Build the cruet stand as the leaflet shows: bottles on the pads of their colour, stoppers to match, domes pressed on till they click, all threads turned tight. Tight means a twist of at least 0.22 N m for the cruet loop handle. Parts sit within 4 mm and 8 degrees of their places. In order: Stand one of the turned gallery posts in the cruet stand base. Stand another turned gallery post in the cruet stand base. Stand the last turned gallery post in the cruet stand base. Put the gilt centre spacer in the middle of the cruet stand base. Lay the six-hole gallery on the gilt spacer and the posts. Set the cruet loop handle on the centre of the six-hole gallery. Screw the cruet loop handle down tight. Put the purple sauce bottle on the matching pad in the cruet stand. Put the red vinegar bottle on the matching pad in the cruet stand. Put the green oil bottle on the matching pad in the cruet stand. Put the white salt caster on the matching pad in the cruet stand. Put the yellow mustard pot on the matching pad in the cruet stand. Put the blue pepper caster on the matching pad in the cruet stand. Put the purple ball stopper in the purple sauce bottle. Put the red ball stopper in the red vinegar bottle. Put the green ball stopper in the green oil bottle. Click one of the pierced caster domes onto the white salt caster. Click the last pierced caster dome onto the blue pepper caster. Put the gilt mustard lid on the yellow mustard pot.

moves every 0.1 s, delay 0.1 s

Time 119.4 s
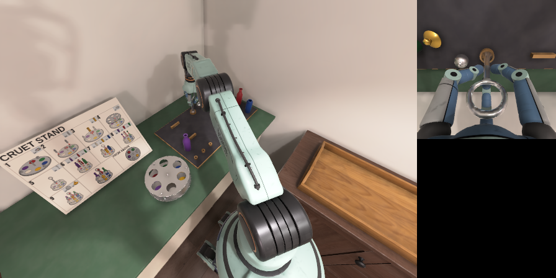C552 R475652441495600505405497468016t500486647i514508647m484509647e506576357

Rt500505500i495497500m505497500
Rt500499500i499499500m505497500
Ri500499499m505497500
Rt500504498i495496497m503498498
Rt500510496i488493494m508496494
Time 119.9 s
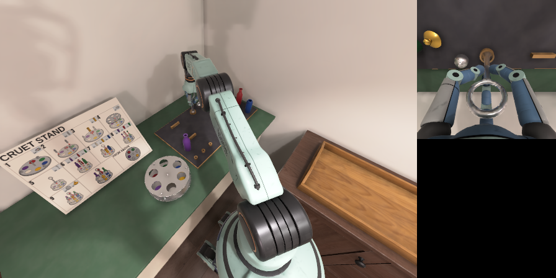C552 R475652441495600505405497468010t500487647i512507648m490505648e506576357

Rt500512495i485492492m512494492
R500498500
R500489500
R498479497500498500500i486491492
R493474483500493500500
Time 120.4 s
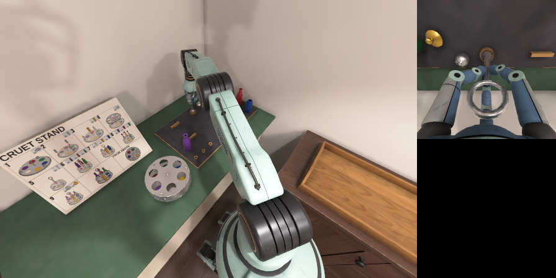C552 R475649441495600505406497467007t500490646i511507647m490505646e506575356

R486474467500487500500t500510495i485491491m513493492
R480480452499483500500t500511494i484490490m514492491
R477489444499481500500t500513494i482489489m516492491
R477493440499481500500t500513493i481489488m516492490
R479494439499481499500
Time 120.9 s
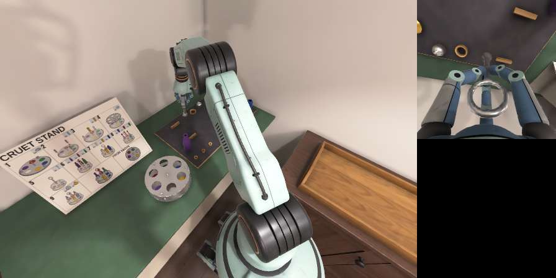C552 R466639418493600503419497442006t500490647i510507647m491505646e502549343

R481494439499481499500
R484494439499481500500
R486494436499480500500
R489494435499480499500
R492494437499481499500
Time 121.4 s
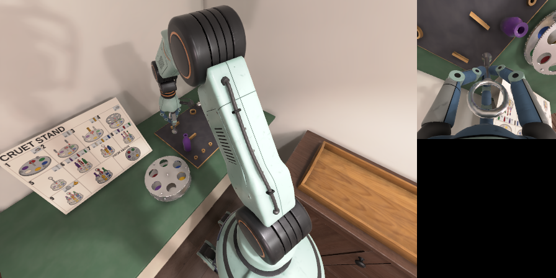C552 R457636383494600501445498416006t500490646i510507647m491505646e500529322

R494494437499481500500
R497494436499481500500
R499494437499481499500
R501494438499481499500
R502495442499483499500
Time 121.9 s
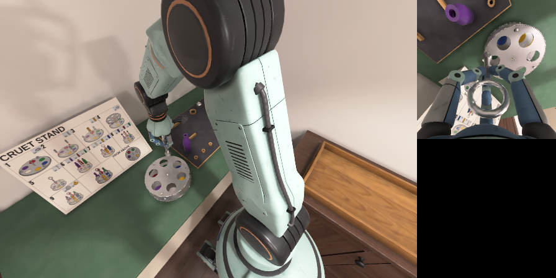C552 R456633348495600500479499402006t500490646i510507647m491505646e505516302

R502496454499487500500
R501497469498491500500
R500498485498495500500m516493491
R499499494499498500500
hold
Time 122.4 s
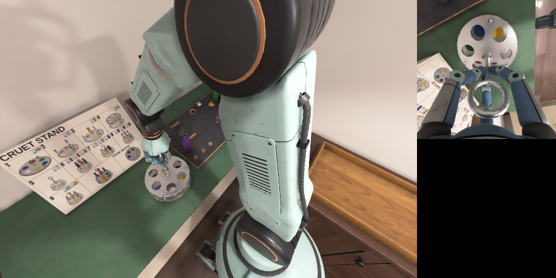C552 R457632329495600498497498400006t500490646i510507647m491505646e511511292

hold
R500500500
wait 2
R499505500500498497500
R498511500500496495500
R498512500
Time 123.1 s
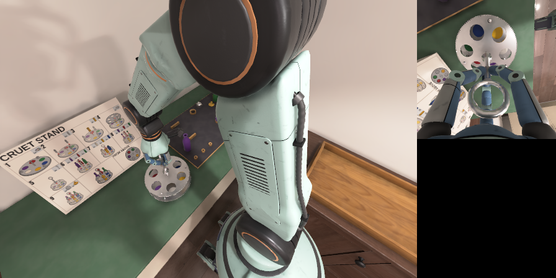C552 R456633329498600498499498400006t500490646i510507647m491505646e510512292

R500509500
R501508500
R500509500t499513493m516494491
R500506500
hold
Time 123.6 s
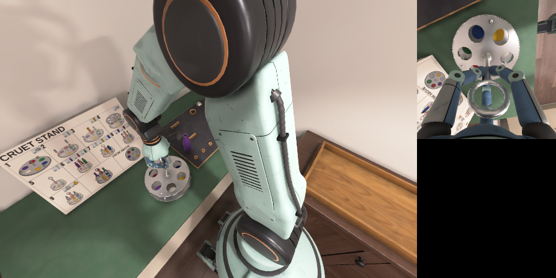C552 R456639329499600497501497400006t500490646i510507647m491506646e505514295

hold
R500500500500524500500
R500500500501549500500
R501500500501557500500
R501500500500557500500t499513493i479490487
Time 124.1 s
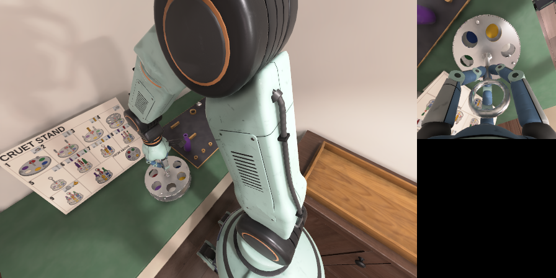C552 R456639329498600499454498411006t500490646i512506647m492507646e506514295

R501500500500557500500
R500500499501558500500t499513493i478491487m513491492
R500500499501558500500
R500500499501558501500
R500500499501555500500
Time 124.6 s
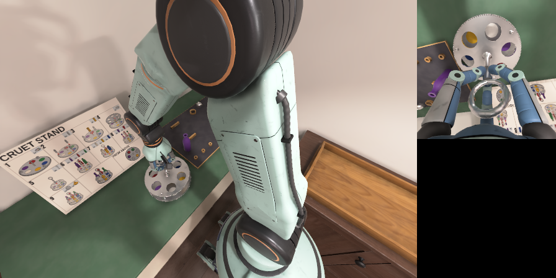C552 R457639329498600501400498499006t500490646i511506647m492507646e506513294

R499500500500549500500
R499500500500532500500t499513493i478492487
R499500500500516501500
hold
R499500501500501500500
